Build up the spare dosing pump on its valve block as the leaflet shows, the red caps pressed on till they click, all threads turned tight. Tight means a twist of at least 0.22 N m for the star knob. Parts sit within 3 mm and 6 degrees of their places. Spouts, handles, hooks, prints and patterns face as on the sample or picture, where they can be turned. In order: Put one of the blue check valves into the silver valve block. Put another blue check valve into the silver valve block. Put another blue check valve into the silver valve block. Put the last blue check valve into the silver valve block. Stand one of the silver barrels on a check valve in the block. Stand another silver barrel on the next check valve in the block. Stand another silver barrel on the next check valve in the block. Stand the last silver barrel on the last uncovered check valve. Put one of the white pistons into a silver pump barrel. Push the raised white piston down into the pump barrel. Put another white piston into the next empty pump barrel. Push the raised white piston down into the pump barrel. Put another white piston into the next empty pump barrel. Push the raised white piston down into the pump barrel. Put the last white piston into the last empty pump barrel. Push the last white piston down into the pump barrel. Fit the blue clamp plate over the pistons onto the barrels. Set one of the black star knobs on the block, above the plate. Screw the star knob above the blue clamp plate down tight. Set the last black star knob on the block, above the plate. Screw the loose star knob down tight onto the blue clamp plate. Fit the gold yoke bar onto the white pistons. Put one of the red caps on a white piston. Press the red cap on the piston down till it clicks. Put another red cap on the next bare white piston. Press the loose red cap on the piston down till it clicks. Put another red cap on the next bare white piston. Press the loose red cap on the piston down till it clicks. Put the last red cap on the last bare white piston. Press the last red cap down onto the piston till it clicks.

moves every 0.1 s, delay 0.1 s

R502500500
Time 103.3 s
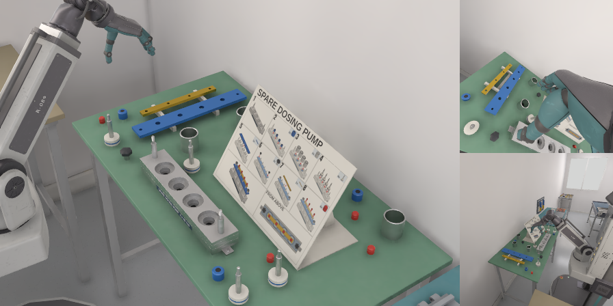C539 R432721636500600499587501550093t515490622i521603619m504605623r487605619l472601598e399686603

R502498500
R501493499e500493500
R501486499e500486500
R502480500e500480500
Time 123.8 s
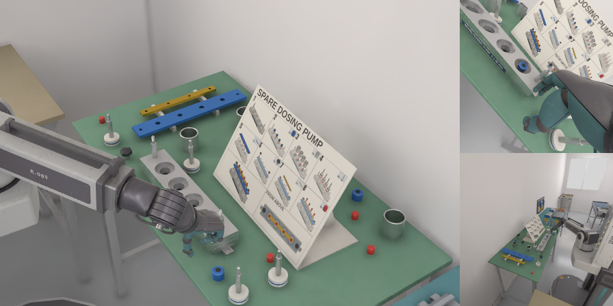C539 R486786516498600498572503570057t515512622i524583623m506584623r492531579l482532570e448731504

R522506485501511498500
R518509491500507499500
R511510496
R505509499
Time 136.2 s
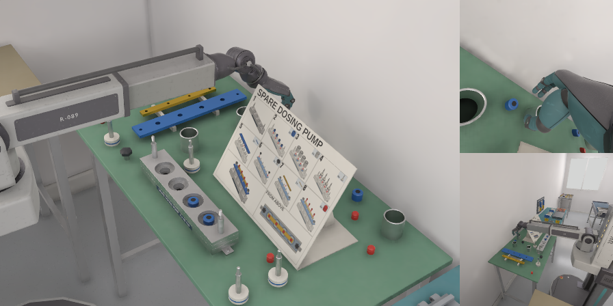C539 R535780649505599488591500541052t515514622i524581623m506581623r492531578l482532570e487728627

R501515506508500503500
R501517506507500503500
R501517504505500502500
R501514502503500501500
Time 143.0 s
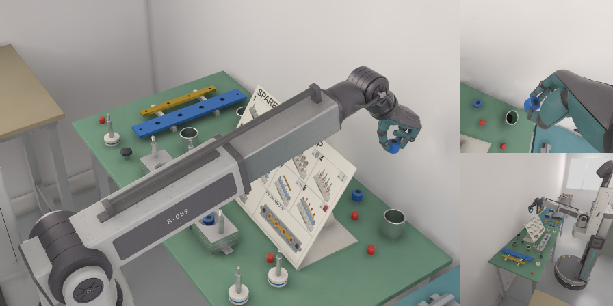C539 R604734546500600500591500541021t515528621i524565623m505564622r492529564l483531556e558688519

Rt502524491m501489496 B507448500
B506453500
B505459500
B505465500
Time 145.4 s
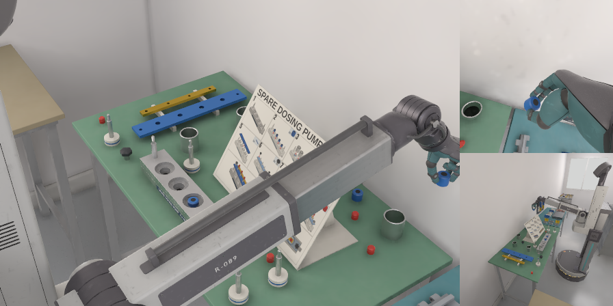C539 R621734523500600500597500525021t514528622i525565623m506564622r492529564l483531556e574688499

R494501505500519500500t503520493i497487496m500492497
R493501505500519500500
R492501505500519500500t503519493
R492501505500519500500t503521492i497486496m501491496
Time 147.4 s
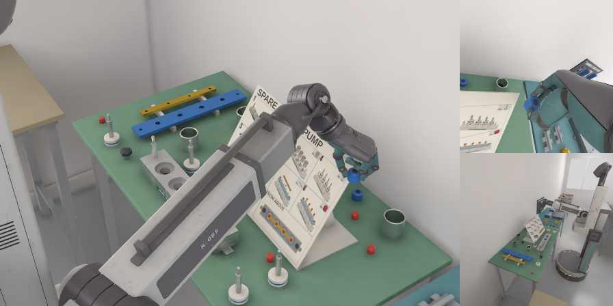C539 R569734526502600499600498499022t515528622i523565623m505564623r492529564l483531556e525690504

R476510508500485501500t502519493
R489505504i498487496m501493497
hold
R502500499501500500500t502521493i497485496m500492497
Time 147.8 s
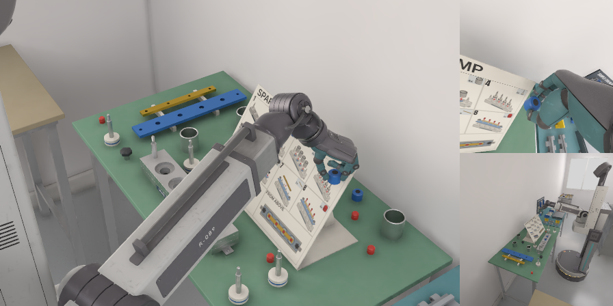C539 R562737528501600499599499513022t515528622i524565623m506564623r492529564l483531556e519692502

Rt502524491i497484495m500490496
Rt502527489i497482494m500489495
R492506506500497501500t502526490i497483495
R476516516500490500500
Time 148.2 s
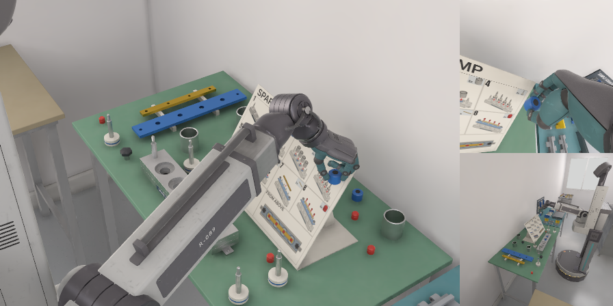C539 R561738529501600500599499515021t514528622i524565622m506564622r492529564l483531556e518693502

R466524524500488500500i497483495
R464527529500491500500
R466528531500494500500
R467529532t503524490i497484495m500491496
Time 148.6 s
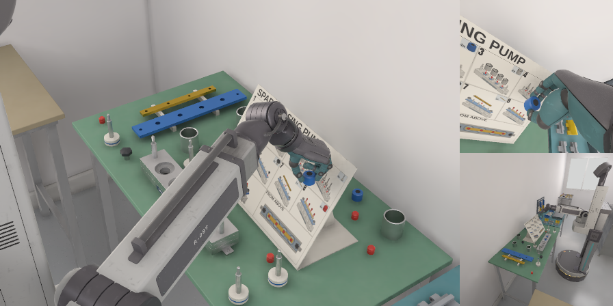C539 R545749541502600499596498528021t514528622i524565623m506564622r492529564l483531556e506703508

R468528533501498501500
R468527533501500501500t503523492i497485496m500491497
R467527531t503523491i498484495
R466527531500501500500t503524491m501490496
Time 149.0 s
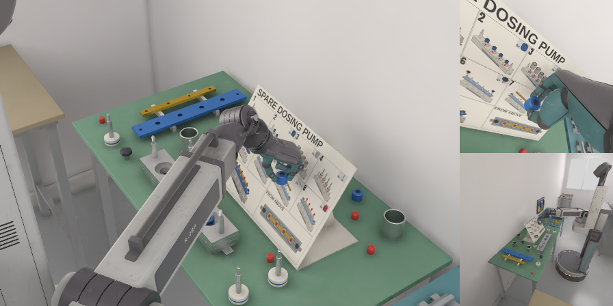C539 R533760554502600500596498529021t514528622i523565623m505564622r492529564l483531556e498710517

R464525531500501500500t503523491
R462524530
R460522527t503522492m500491497
R458520525
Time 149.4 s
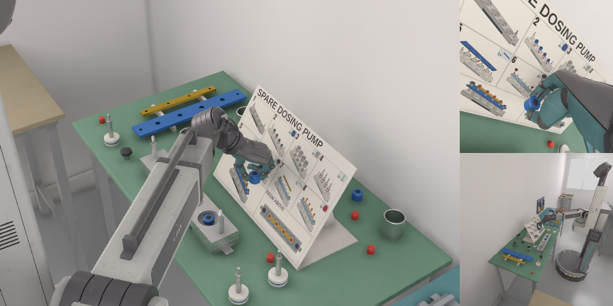C539 R514773568503600500596497528021t514528622i525564623m506564622r492529564l483531556e481722533

R456518523501498501500
R454516521501496501500
R452514518500495501500
R450511515500494501500
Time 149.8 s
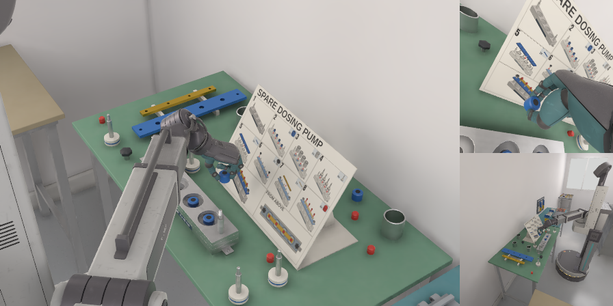C539 R493780578503600500595497532021t514528622i525564623m506564623r492529564l483531556e464728540

R452509511500493500500t503521493i496485496
R455507507500493500500
R461505505500493501500m500492497
R469503503500493501500t503520493i497486496
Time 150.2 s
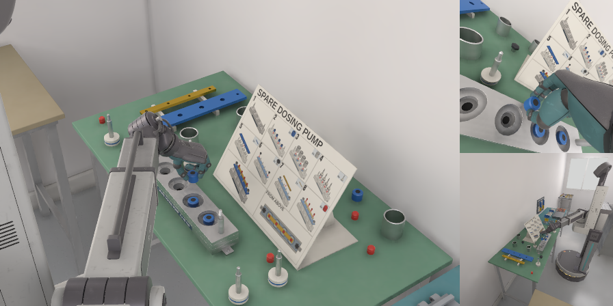C539 R473783582504600500591497542022t515528622i524565623m506564623r492529564l483531556e448731541

R478503501500495501500t503519493i498487496m500493497
R488505501t502519494
R495505501
Rt502523492i497484496m500491497
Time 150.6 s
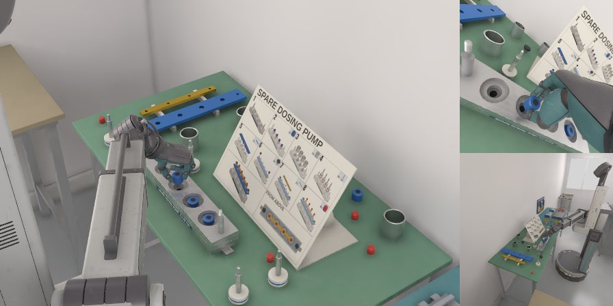C539 R466785582503600500589497546022t515528622i524565623m506564623r492529564l483531556e444732541

Rt503525490i497484495m500490496
Ri497483495
Rt503524491i497484495
Rt503522492m500491496
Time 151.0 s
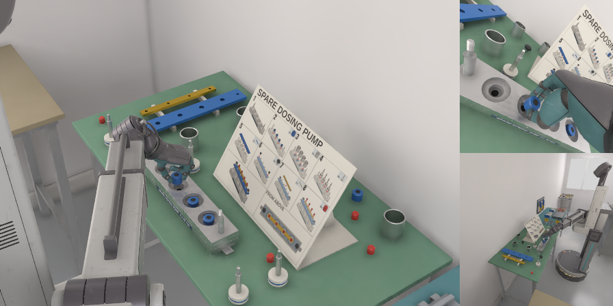C539 R466785582503600501589497546021t515528622i525564623m506564623r492529564l483531556e443732541

Ri496485495
R502499500t503521493m500492497
Ri497486496m501493497
Rt503522492m501492497
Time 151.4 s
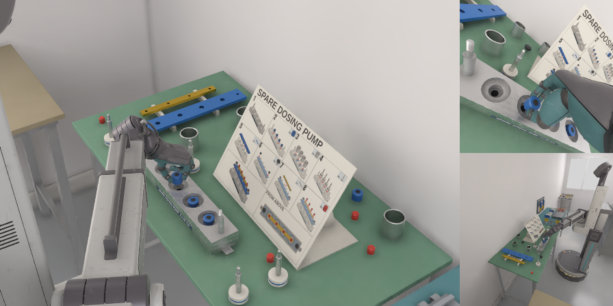C539 R466785582503600501589497546022t515528622i524565623m506563622r492529564l483531556e444732541

Rt503523492i497484496
hold
R501500500
R503504500t502521493i498486496m500492497
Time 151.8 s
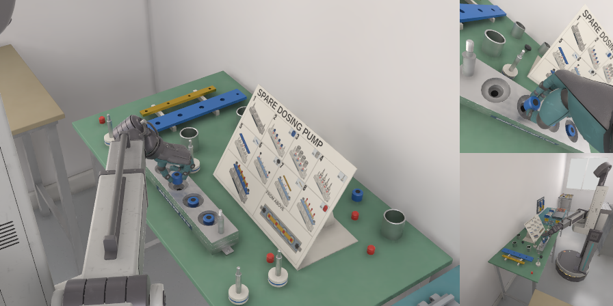C539 R466785582503600501589497545022t515528622i523565623m506564622r492529564l483531556e444732541

R504507500t502520493m500493497
R503508500t502518494i498487496m500494498
R502508499
R501507499
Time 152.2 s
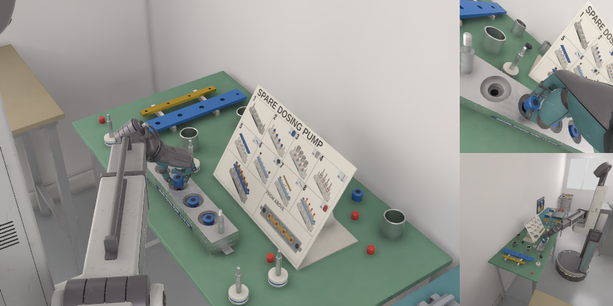C539 R467789582503600500589497546022t515528622i524565623m506564623r492529564l483531556e444735541

R501505500t502521493i497485496m500492497
R501505500500500501500t502522492m500491497
R502506500t502523491i497484495
R502506500
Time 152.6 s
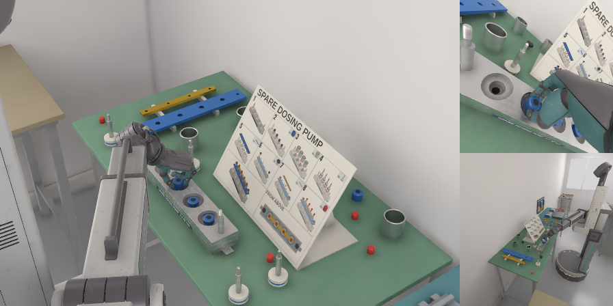C539 R467791582502600501589498545021t514528622i524565623m506564623r492529564l483531556e444737541

R501505500t503522492
R501504500
Rt504524491i497484495m501491496
Rm501490496
Rt504525491
Rt503519493i498487496m500492497l500500501
R501502500t501507498i499496499m500497499r500500499l500500501
R501500500t500499500i500501500m500501500r500500501l501500500
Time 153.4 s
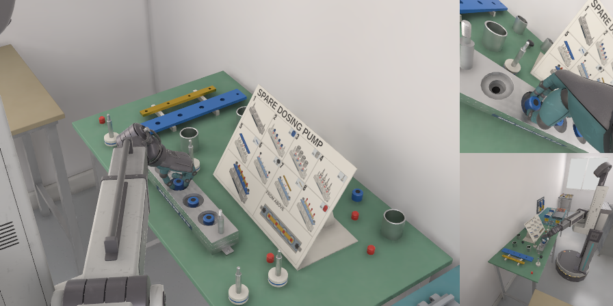C539 R467792582502600500589498545021t514528622i524565622m506564623r492529564l483531556e445737542

Rr500500501l501500500
R501499500t500499500i500501500m500501500r500500499
R501494499500500501500t500498500m500501500r500500499
R501489499499500502500t500496500i500503500m500503500
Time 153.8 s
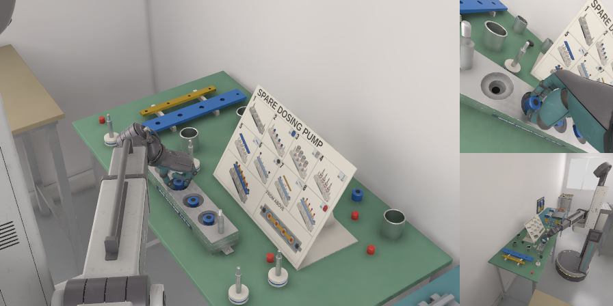C539 R467791583502600500589498545025t514527622i524567623m506566623r493529564l484531556e445736541

R501486500499500503500t500495500i499504500m500504499
R500485499499500503500t500497500
R496489497498500503500m500503500r499500503l500499504
R492495495498500504500t501501500r499499506l499500509
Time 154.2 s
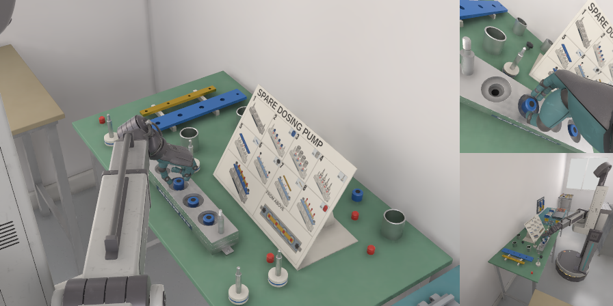C539 R466786582498600499589503545033t514522622i524571623m506570622r493529564l484531556e446731542

R489499494499500504500r499501509l499500507
R489503494499500503500m500501500l499502509
R494508496i500501500
R499513499r500501503l500501506
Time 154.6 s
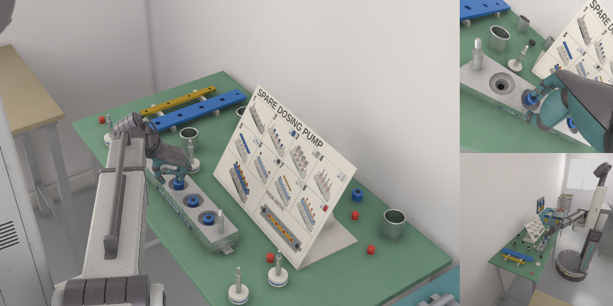C539 R461786580493600497589508545033t515523621i523571623m506572623r492530574l482531566e443731540

R501513500r500501503
R501513500l500501502
Rm501502502r500501501l500501502
Ri501503501m501503502
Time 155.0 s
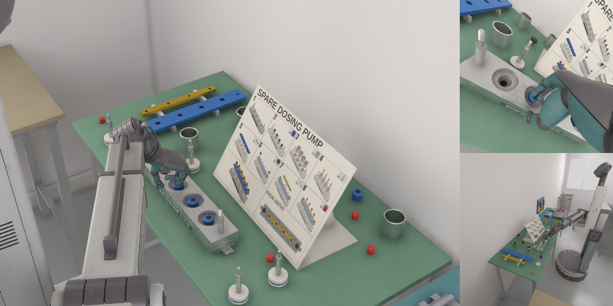C539 R461789580494600497589507545032t515523621i523570622m506570621r492531577l482532569e443733541

Rm501504503
hold
Rt500498500i501506500m501507502
R500506500t500494500i501511500m500512502
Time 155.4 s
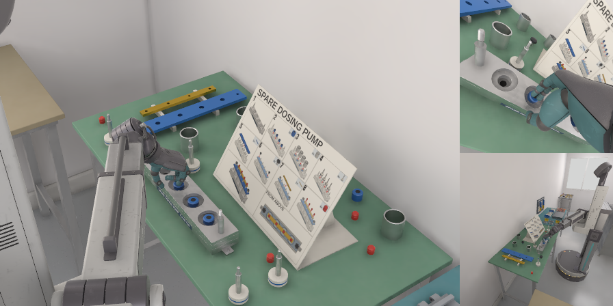C539 R461789580495600498589506545032t515523622i524570623m506570622r492531578l482532570e443733541

R500502500t500493501i501515500m500516502
R501497500i500515500m500517502
R502492499t500497500i500510499m501516501
R502490499i499499500
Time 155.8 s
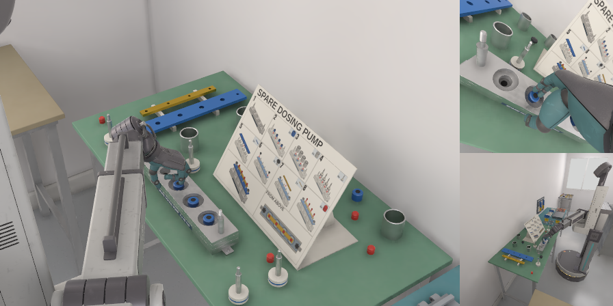C539 R461787580494600496589507545054t515516622i524586623m506586624r492531578l482532570e443732541

R502491499i500494500m500497499
Rm500492499
hold
hold
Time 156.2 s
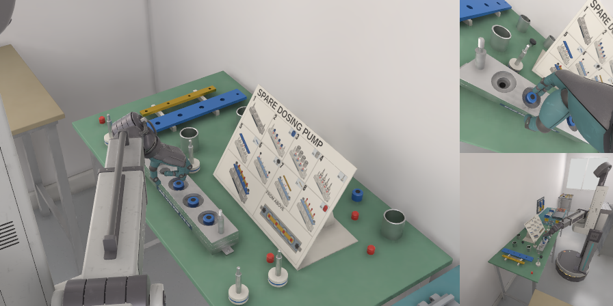C539 R461785580493600497589508545051t515516622i524580623m507583623r492531578l482532570e443730540

Rm500498500
hold
Rt500497501i499503500m499495499
Rt500489501i496511499m498485494
Rt500481501i495519497m498471483
Rt500479499i494520496m500464471
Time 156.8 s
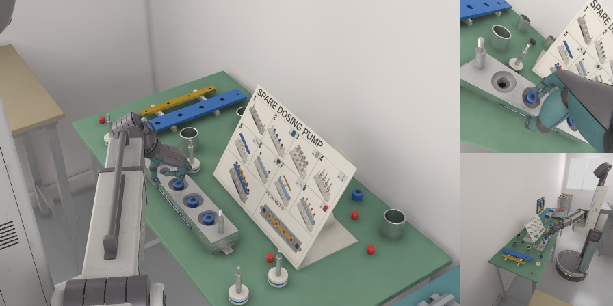C539 R461785580493600497589508545054t515509623i522587622m505570619r492531578l482532570e443730540

Rt501484499i495513497m502473472
hold
Rm501495491
Rt500499500
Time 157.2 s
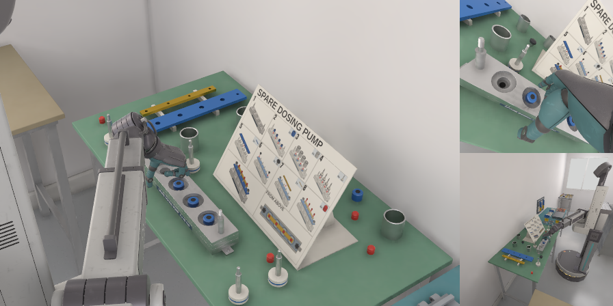C539 R461785580493600497589508545065t515491622i516603619m506538589r492531578l482532570e443730540

Rt500502500i500499500m500499498
R505499499500497500500t500505500i500496501
R509499498500493500500t500509500i500493502
R514500496500489500500t499510500i499491503
